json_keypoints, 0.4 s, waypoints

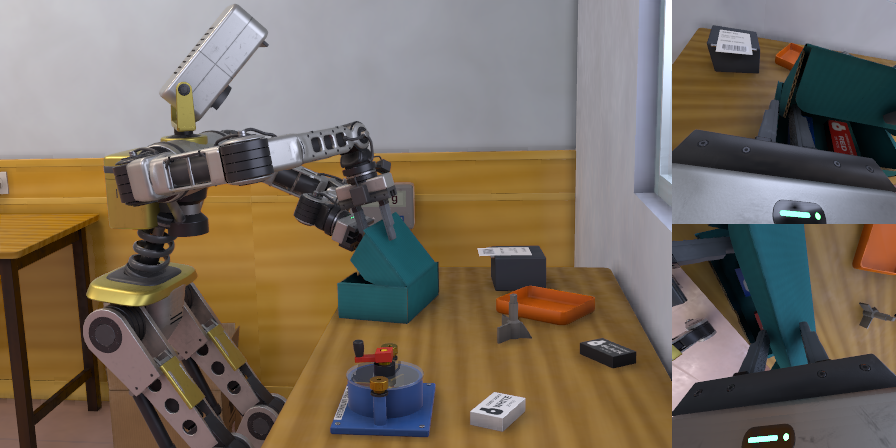R 497 -60 153, 27 -2 -96, 96 -10 27, 43. L 491 63 104, 93 -10 -36, -11 -99 0, 16. Base. Camera 967 -1810 543, -30 93 -20, 95 30 -4
{"right": {"points": [464.3, -57.3, 268.5, 466.5, -57.0, 144.4, 526.7, -63.2, 161.4]}, "left": {"points": [379.5, 74.9, 147.1, 488.8, 44.7, 104.0, 492.7, 80.8, 103.8]}, "base": [0.0, 0.0, 0.000]}

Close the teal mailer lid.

{"right": {"points": [464.9, -57.3, 266.6, 467.3, -57.1, 142.7, 526.4, -63.4, 159.2]}, "left": {"points": [355.5, 78.6, 158.1, 461.0, 48.9, 105.9, 464.9, 85.0, 106.0]}}
